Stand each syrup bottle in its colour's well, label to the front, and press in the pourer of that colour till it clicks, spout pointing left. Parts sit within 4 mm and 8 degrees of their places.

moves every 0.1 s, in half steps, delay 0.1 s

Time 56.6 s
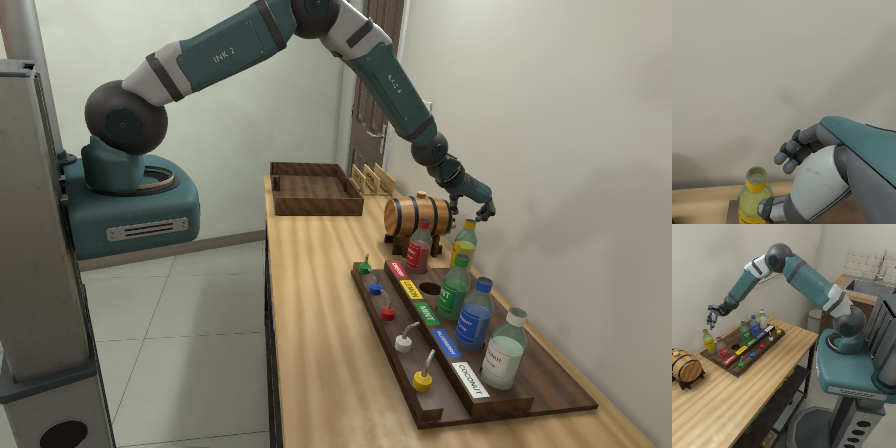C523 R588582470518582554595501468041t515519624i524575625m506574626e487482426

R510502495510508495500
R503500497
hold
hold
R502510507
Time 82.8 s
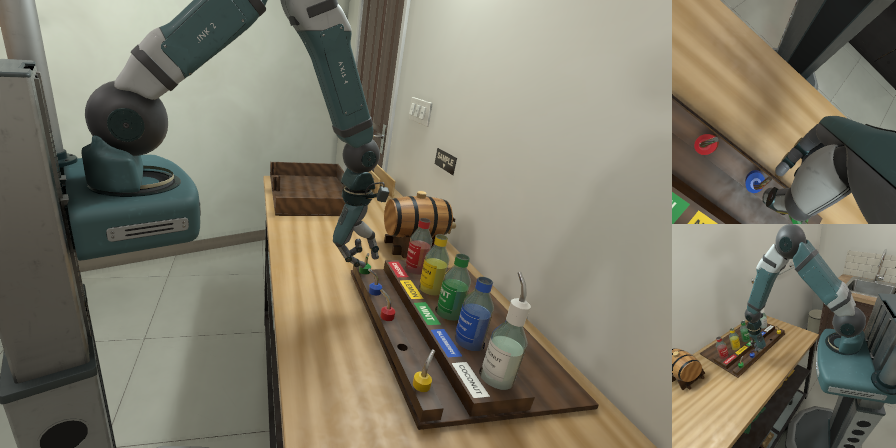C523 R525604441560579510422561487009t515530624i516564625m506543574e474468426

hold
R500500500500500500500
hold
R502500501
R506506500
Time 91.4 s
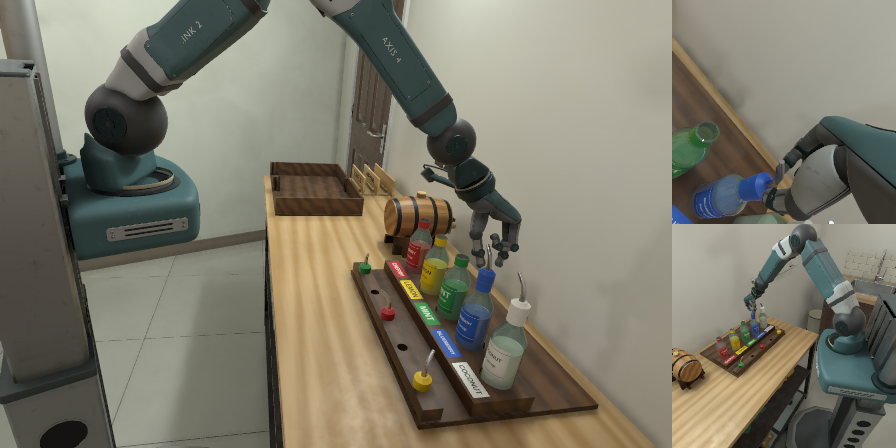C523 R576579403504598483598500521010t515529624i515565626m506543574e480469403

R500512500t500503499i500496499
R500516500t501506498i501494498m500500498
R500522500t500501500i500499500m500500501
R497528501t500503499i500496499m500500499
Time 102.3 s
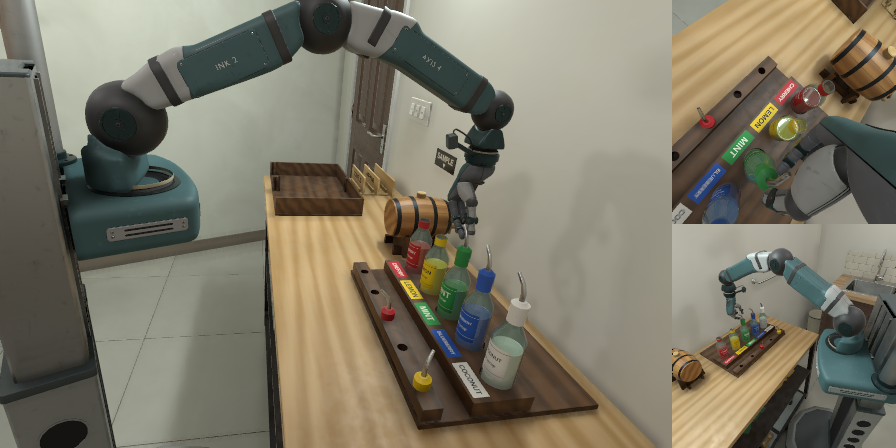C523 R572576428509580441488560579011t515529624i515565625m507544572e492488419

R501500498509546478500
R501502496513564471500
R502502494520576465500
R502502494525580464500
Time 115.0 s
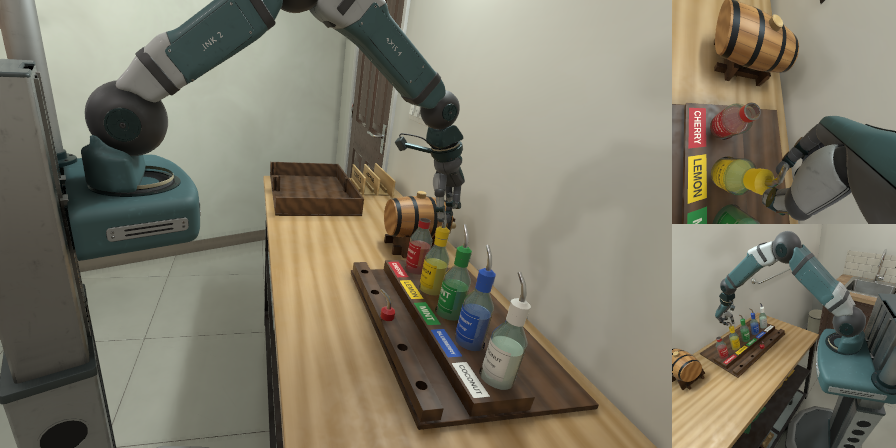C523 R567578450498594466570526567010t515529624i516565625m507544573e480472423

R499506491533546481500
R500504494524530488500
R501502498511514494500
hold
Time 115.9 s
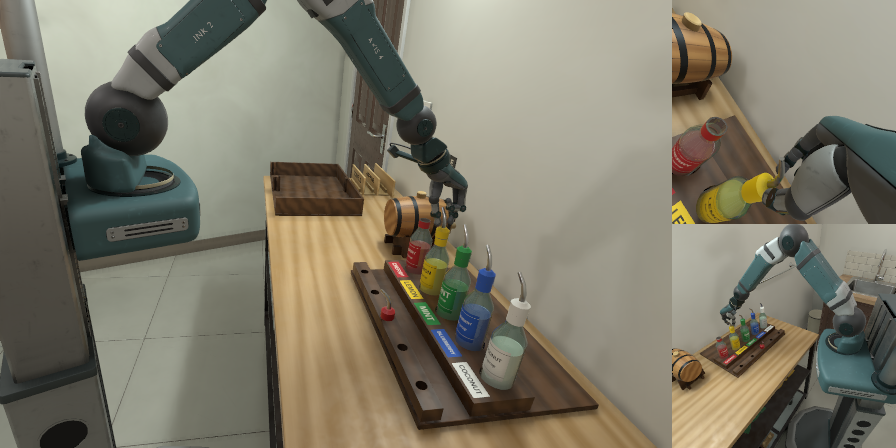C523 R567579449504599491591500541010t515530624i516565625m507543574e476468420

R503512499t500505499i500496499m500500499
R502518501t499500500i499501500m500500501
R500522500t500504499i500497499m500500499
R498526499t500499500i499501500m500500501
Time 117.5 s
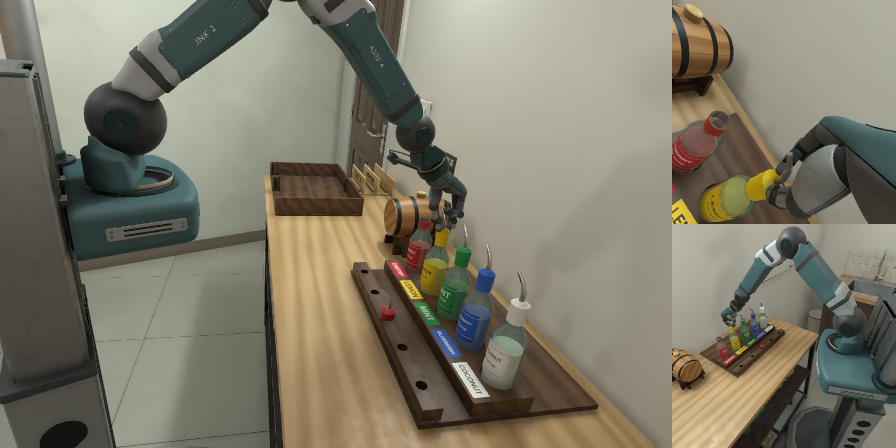C523 R567582449504599491591500541003t515535623i516561624m507543568e477470420

R482430495486480503500t500492502i499505502m500500502
R468470490471460504500t500492502
R471500491475464503500i499504501
Rm500500502
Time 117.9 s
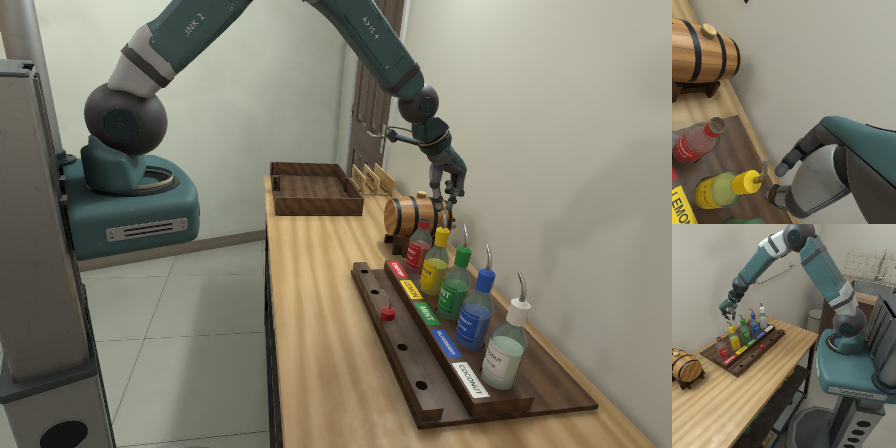C523 R565570448505599484587504549004t515534624i516562625m507544569e471463419

R498502499497496501500m500500502
Rm500500502
Rm500500502
R498502499498498499500m500500502
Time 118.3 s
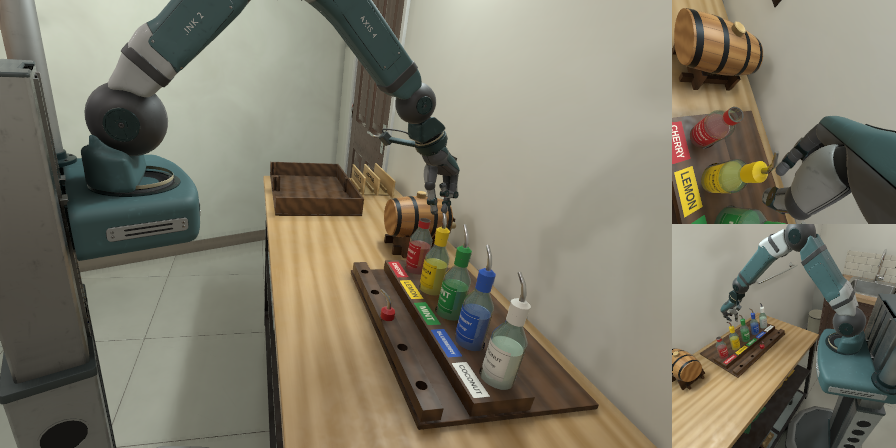C523 R562571446506597475580510559009t515530624i515564625m507543571e471463419

R491506496491488501500m499500502
R479516492481474504500
R465530484470454505500
R451542477460434508500
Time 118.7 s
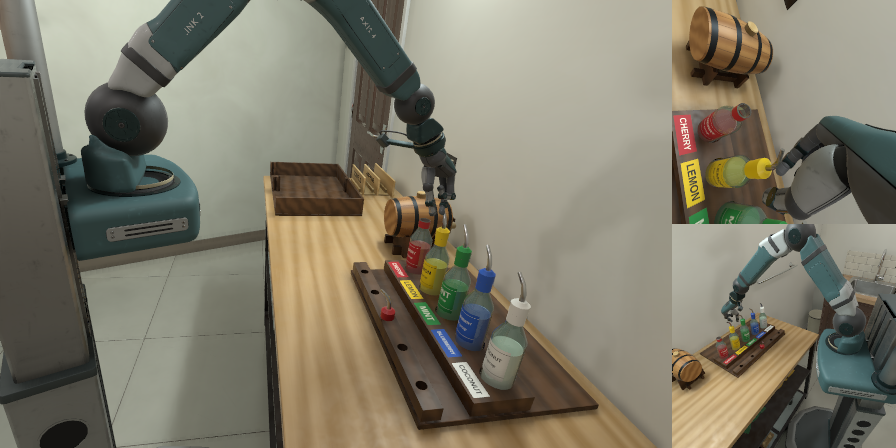C523 R560573445507595470574515565009t515530624i515564625m506543574e470463419

R440552468455420510500
R435554462454414512500
R439552459456410513500
R444548457460410515500
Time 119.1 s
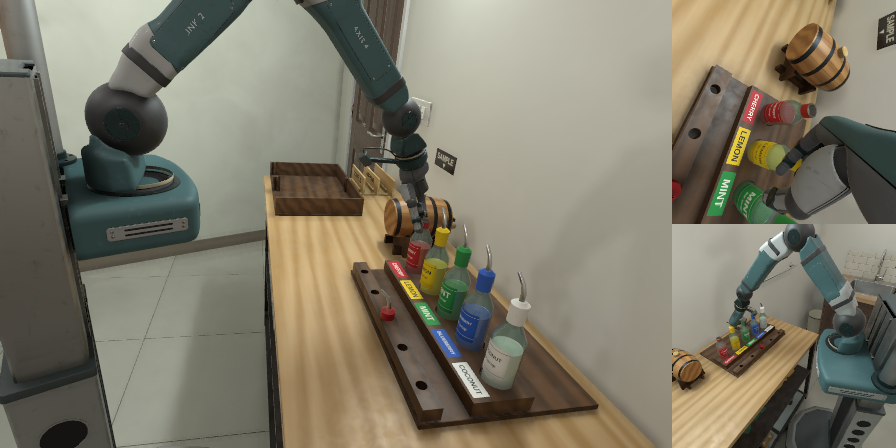C523 R549582439523584451531542585009t515530624i515564625m506543574e471463420

R443546452465410519500
R445546449469410520500
R450544453472408521500
R458544458479412522500
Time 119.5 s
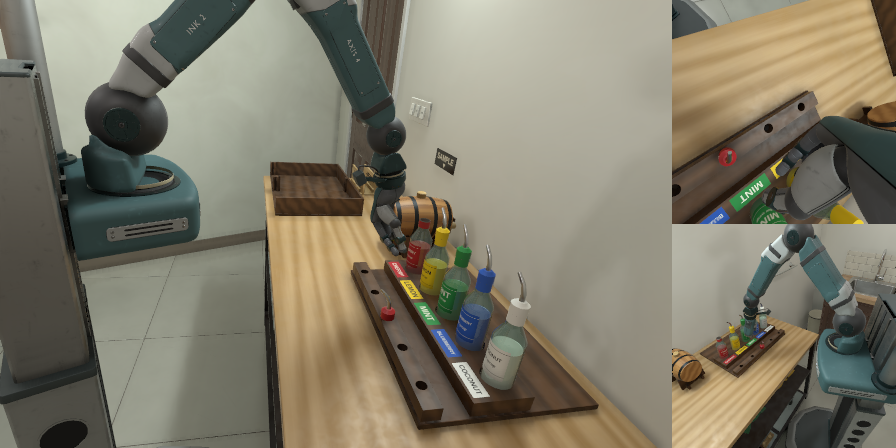C523 R538591429547575453471563572009t515530624i515564625m506543574e472464419

R464552465484420519500
R470556471491432518500
R481544484495450513500
R492528493496470509500
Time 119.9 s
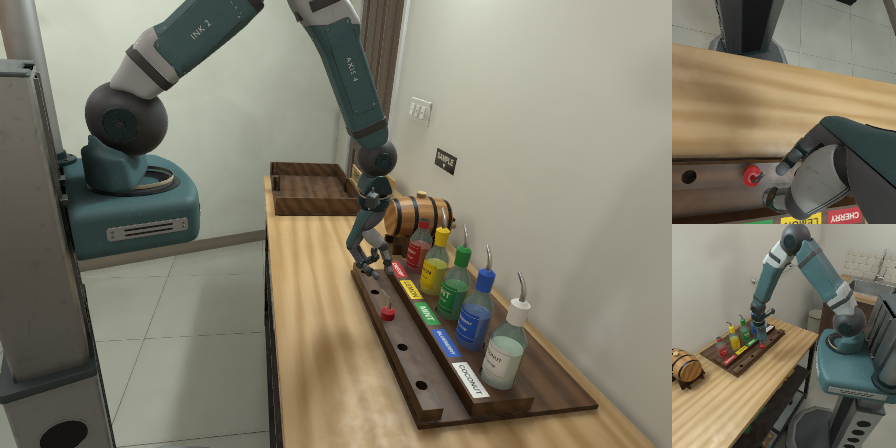C523 R530602423557578475431563535009t515530624i515564625m506543574e477468418

R498512499499486504500
R500504500
hold
hold
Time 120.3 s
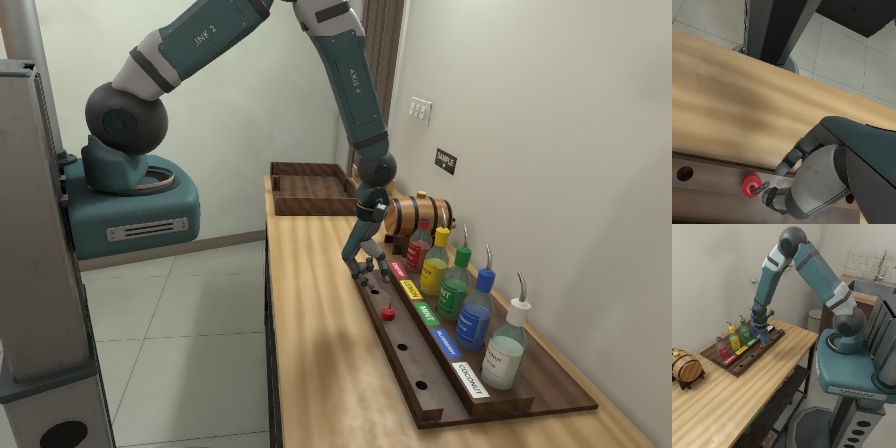C523 R529606422557580482424560524009t515530624i515564625m506543574e479470418

R505506498
R512514496500502500500
R518522492
R521526489500502500500t500501500
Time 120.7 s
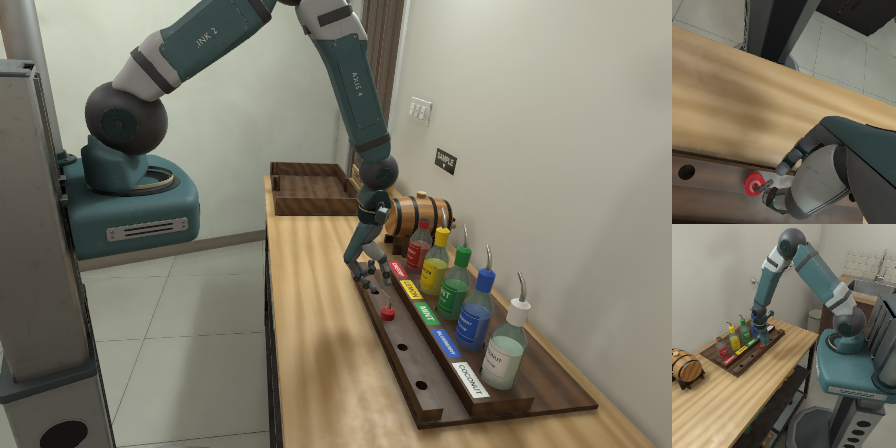C523 R531608422557580482424560525009t515530624i515564625m506543574e480472418

R521522491500502500500t500505499i500496499m500500499
R515516495t500501500i500499500m500501500
R509508499500502500500t500504499i500497499
Rt501507498i501494498m500500498
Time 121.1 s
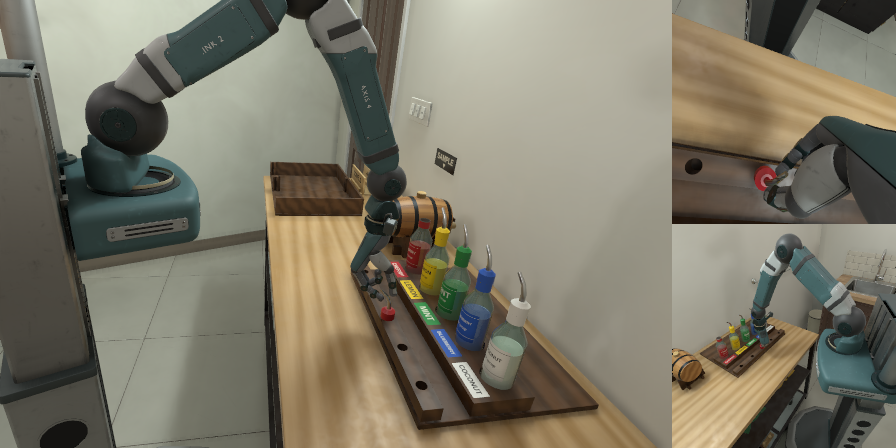C523 R534612420557580481424560525006t515532624i515562625m506543573e484476417

Rt500501500i500499500m500500501
Rt500502500i500498500m500500499
Rt500500501i500500501m500500502
Rt500502501m500500501
Rt500502501i500498501
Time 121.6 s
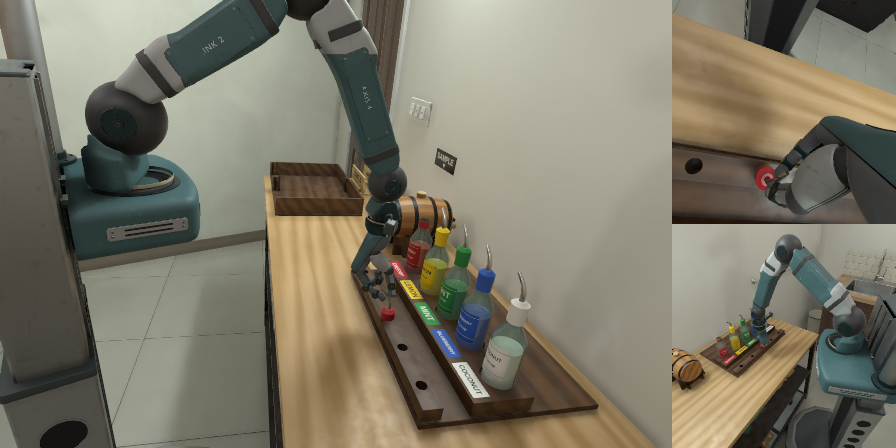C523 R535612420557580481424560526000t516536624i516559625m506544573e485476417

Rt500504500
Rt499505500i500496500
Rt500501500i500499500
Rt500504498i501495498m500500499
Rt501509497i502491497m500500497
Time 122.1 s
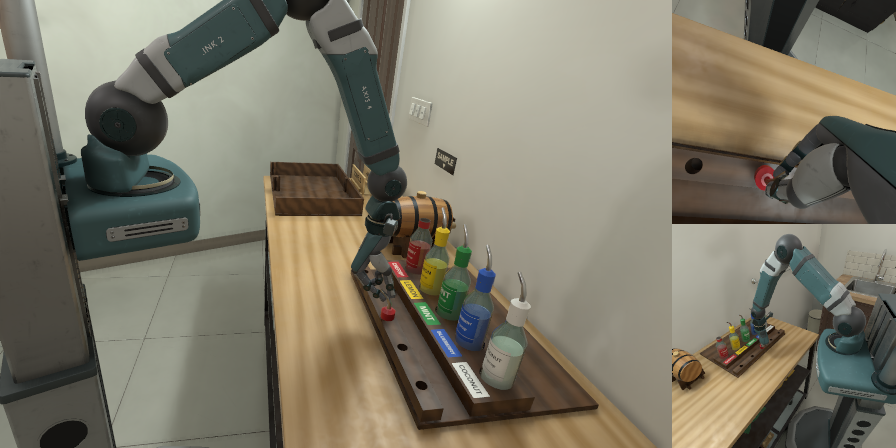C523 R535612420557580481424560526000t515538625i516558626m506543574e484476417

Rt501511496i502490496
Rm500500497
Rm500500497
Rm500500497
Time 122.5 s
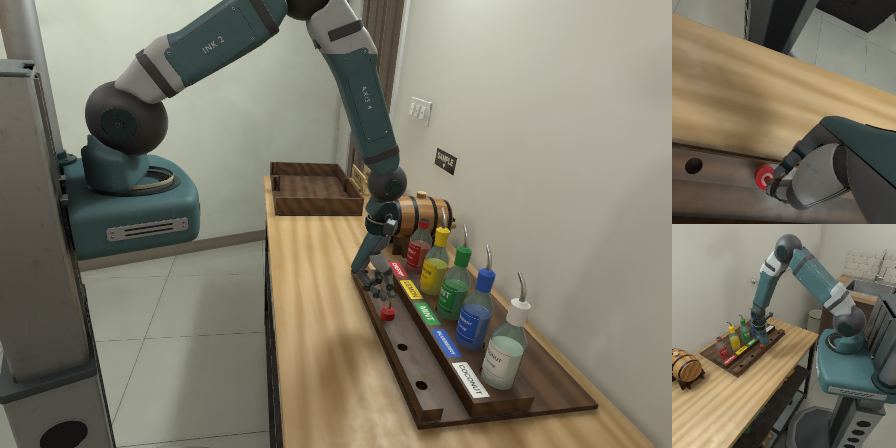C523 R535612420557580481424560526000t515539624i517557625m506544571e485476417

Rm500500497
hold
R500498500m500500497
R500482500
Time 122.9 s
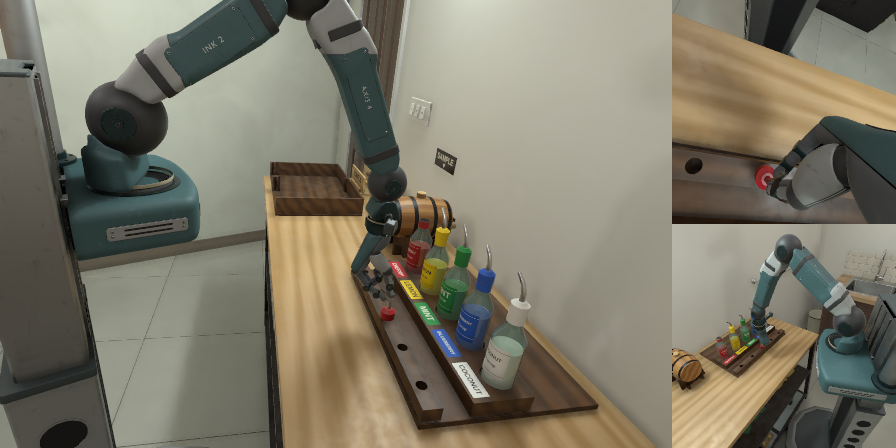C523 R535612420557580481424560526000t515539624i517557625m506544568e485476417

R501464503500502500500m500500497
R501446515500510500500
R501436537500520500500
R506424569500538500500t502510497m500501498
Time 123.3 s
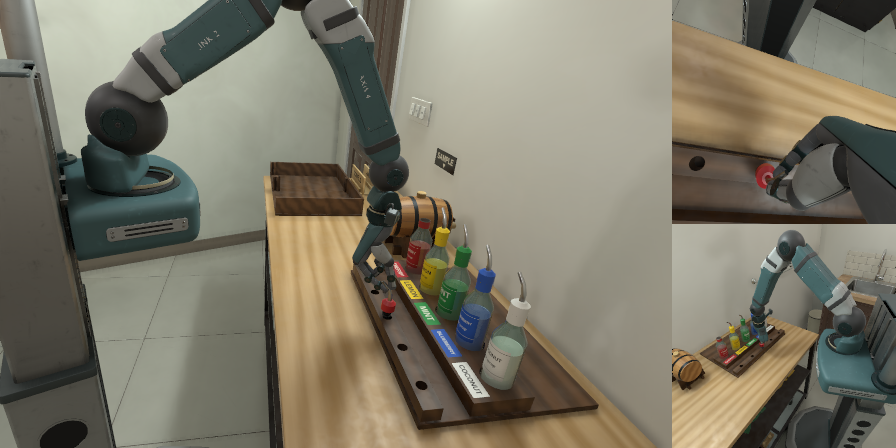C523 R535605421556580479425560528000t515539624i517557625m506544564e481472417

R511416592500556500500
R519412606500568500500
R529412608499574502500
R547414606500578500500
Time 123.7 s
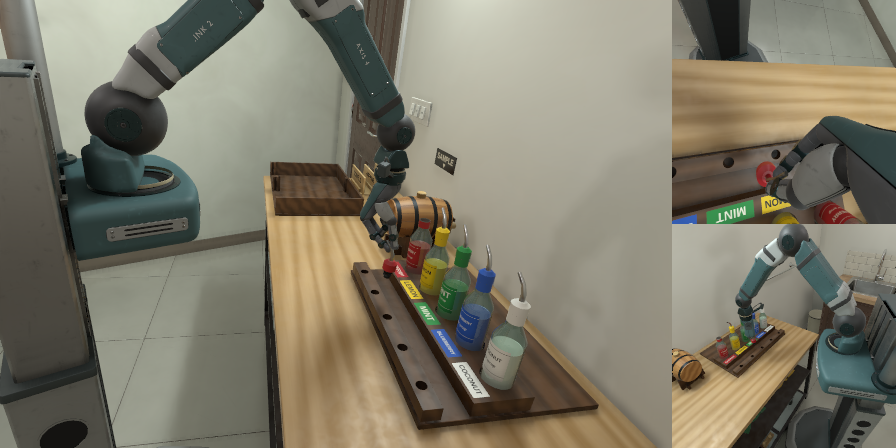C523 R537588438546580461440560553000t516539624i517556625m506545563e474467424

R562420601500580500500
R571436594500576500500
R571454583500564500500
R572472580501538498500
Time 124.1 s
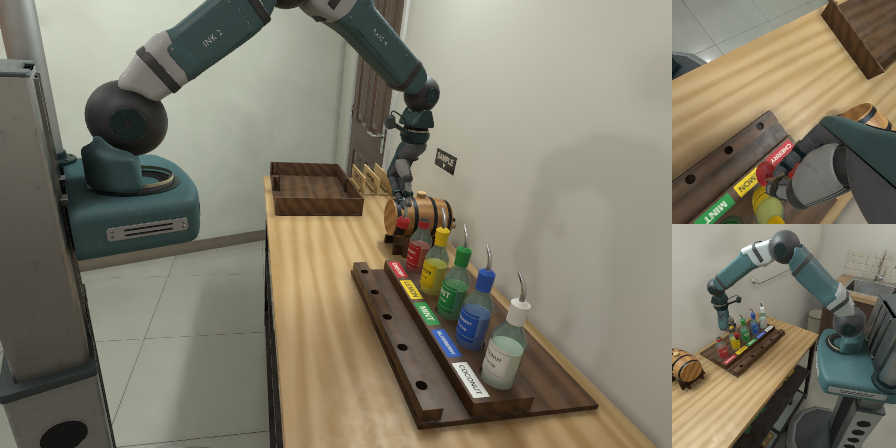C523 R547572458517580442476560576000t516539624i517556625m506545562e477473432

R568488574501510498500
R553500557
R538504540500496500500
R520502521
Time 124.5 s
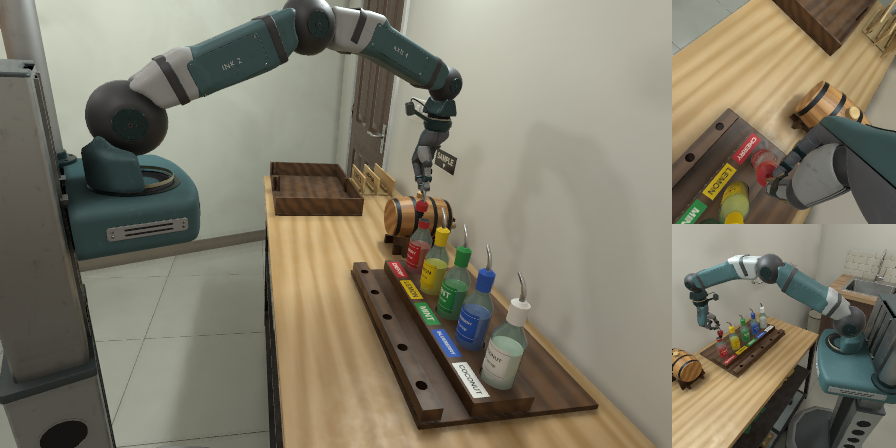C523 R559568472508580440488560579000t516539624i517556625m506545562e486491440

hold
hold
hold
R505506491
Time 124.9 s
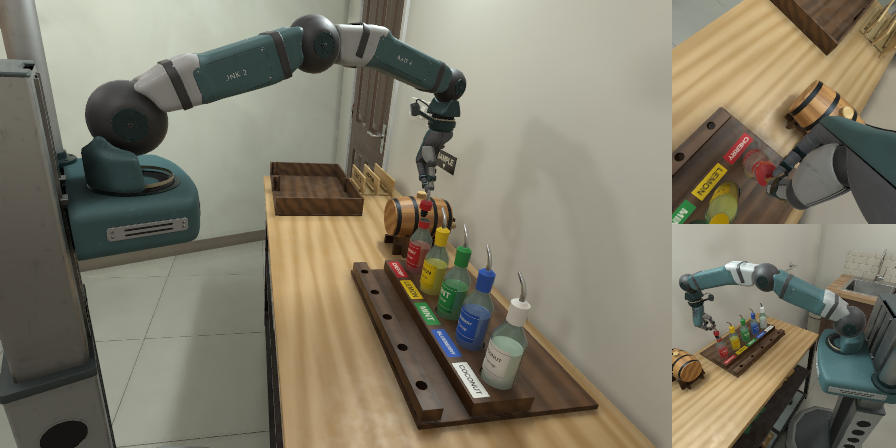C523 R562568475509580440488560579000t516539624i517556625m506545562e488496442

R508514484500502500500
R507522488
R501524496
R495524507
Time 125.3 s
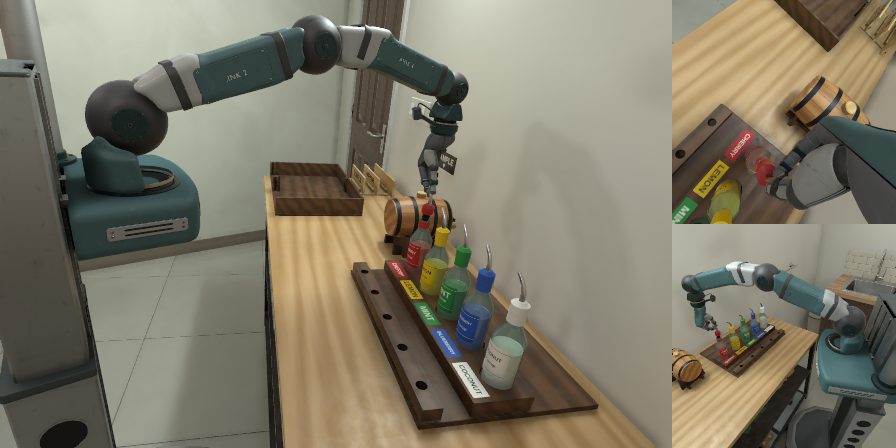C523 R563570473508580440488560579000t516539624i517556625m506545562e489497441

R491520512501498498500
R495514509
R499508504500498500500t501508497i500493498
R500504500t500503499i500498499
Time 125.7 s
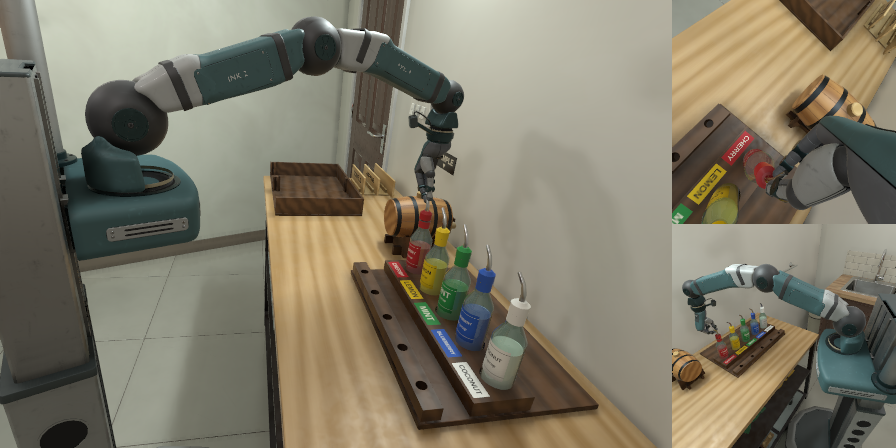C523 R562575475509580441488560579000t516539624i517557625m506545562e488497442

Rt500499500i500501500
Rt500497500i500503500
Rt500495500i500505500
Rt500490500i500508500m500499505
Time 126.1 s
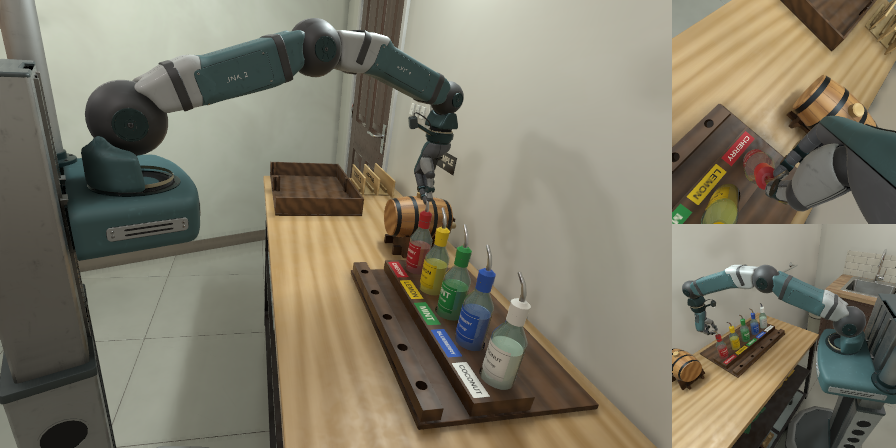C523 R562576475509580440487560579000t516538624i516558625m506545562e489498442

Rt499492500i499504500m500499504
Rt500496500m500499507
R500500500501502498500t500499500i499500500
R501500498502510494500m500501504
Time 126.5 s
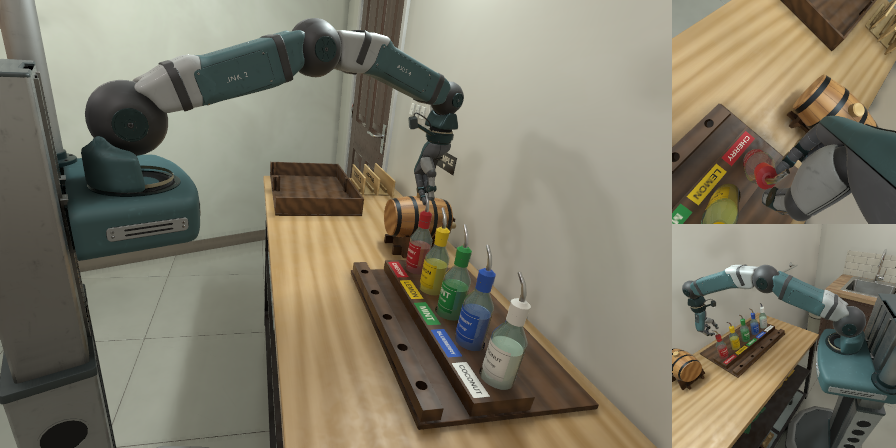C523 R562576475509580440487560579010t515529624i515565625m506544567e489498442

R501500498505520491500m500501503
R501500498513540484500m500500502
R501502496520556476500m500500502
R500502494526566472500m500500502
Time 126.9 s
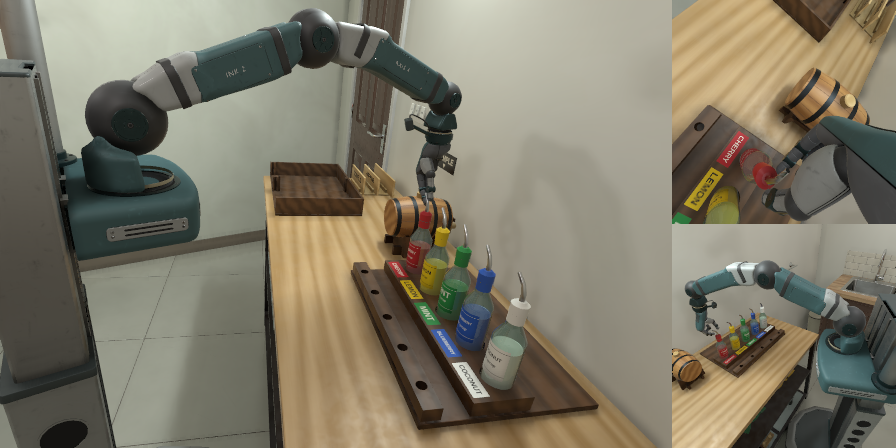C523 R562576475506582443504557582011t515529624i515565625m506544572e487493440

R501502492532570472500
R501504492539572472500
R500506489542570474500
R500506489544566476500
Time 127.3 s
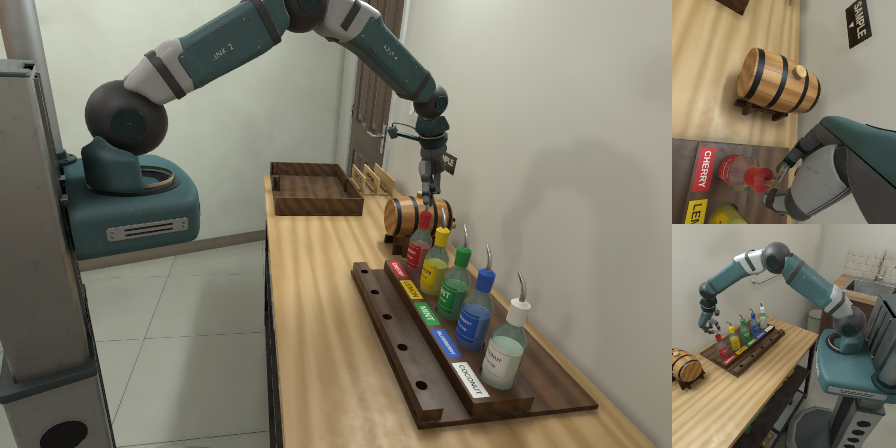C523 R562577474499592461554533578011t515529624i515565625m506544574e480479434

R500506489544558481500
R499506491533542487500
R500504494523526492500
R501502496510512495500
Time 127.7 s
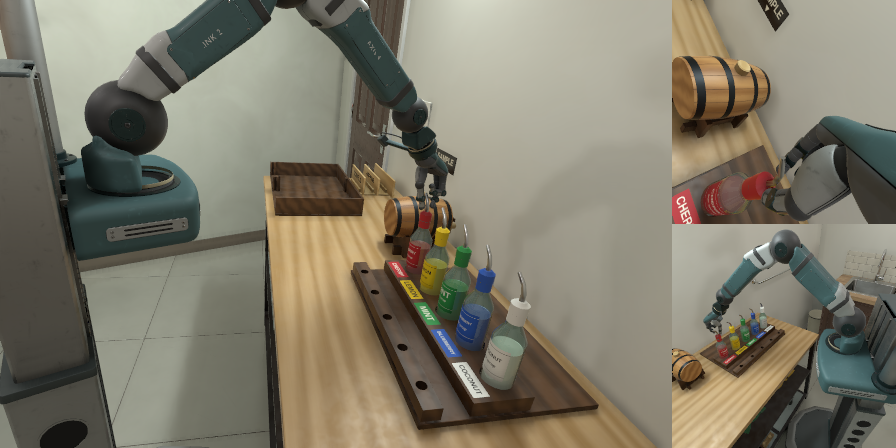C523 R562579473502599489584504554011t515529624i515565625m506544574e476471430

hold
hold
R500500500500500500500
Rt500504500i500496500
R500504500t500504499i500497499
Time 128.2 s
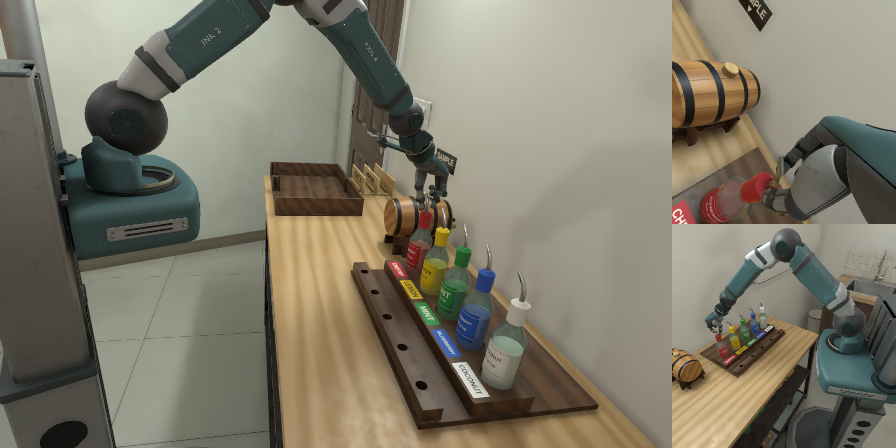C523 R562579472503600494587500550011t515529624i515565625m506544574e475471429

R502508501t500503500i500497500
R502512501t500503499i500498499
R500512500t500500501i500499501
R500516500t500502500i500498500
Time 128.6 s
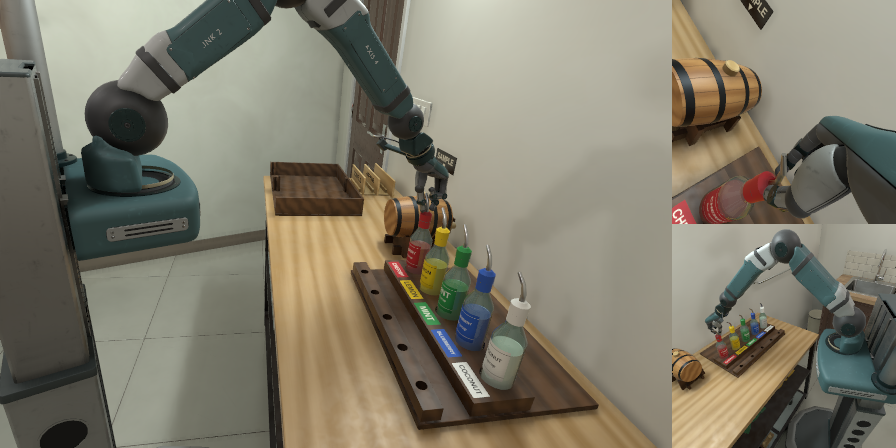C523 R563581473503600494587500550004t515533624i516561625m506544574e476472430

R500522500t500499500i500502500
R500526500i500501500
R500534500
R500544500t500502500i500499500
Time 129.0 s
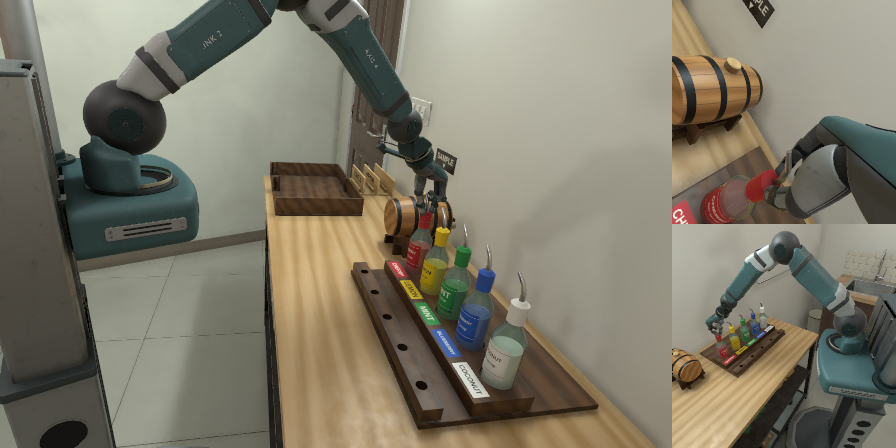C523 R563582473504600494587499550005t515532624i516561625m506544574e477473430

R498550499t501506499i501495499m500500498
R498550499m500500497
Rm500500497
Rm500500497
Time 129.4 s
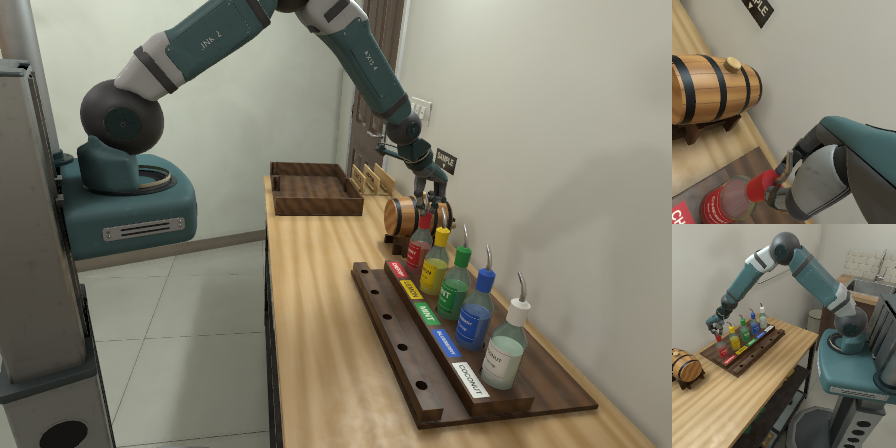C523 R563583473505600495587498550006t514532623i516561625m507544572e478474430

hold
R498548499m500500497
R498536499
R498520499
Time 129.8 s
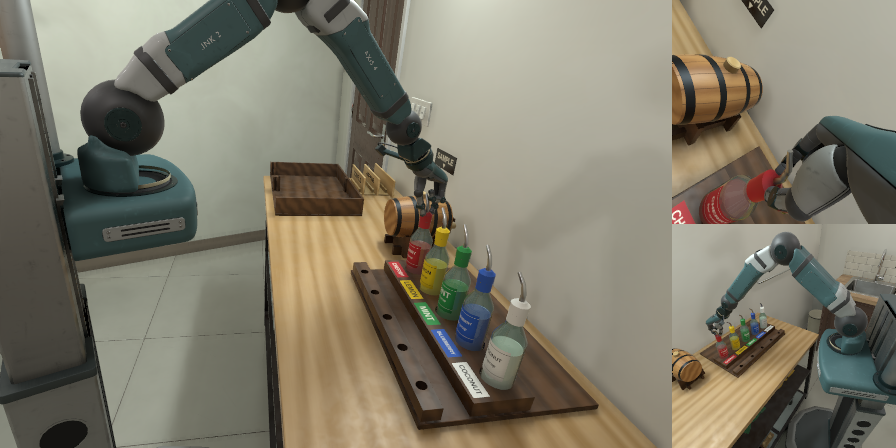C523 R563583472505600495587498550006t514532623i516561625m507544568e478474430

R500492500
R498462499m500500499
R492430499m500500498
R480414496499496497500t500502500i500499500
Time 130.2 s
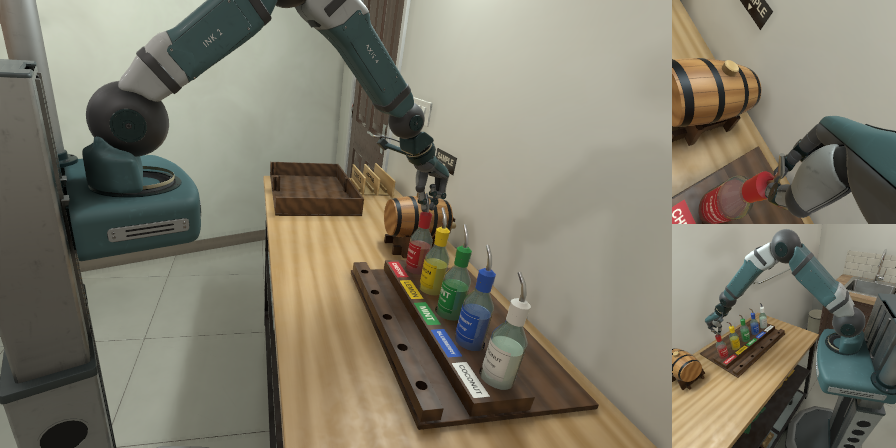C523 R563578472503600494587500550000t515536623i516557624m507544567e476471429

R463430496488478491500t500495501i499505501m500500501
R448454495477458482500t500486502i499514502m500498504
R435470492471448476500t500480501i499519501m500500503
R425472490470446471500i499515500m500500502
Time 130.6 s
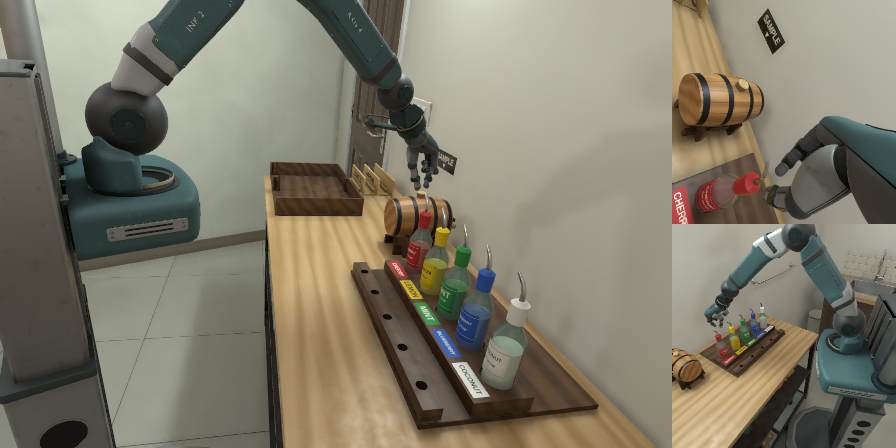C523 R555565471514598485575499566011t516529624i516566626m507543569e466462426

R425476488473450470500m499500505
R433482489477456470500i500503500
R451490494483468476500
R469494497489478483500
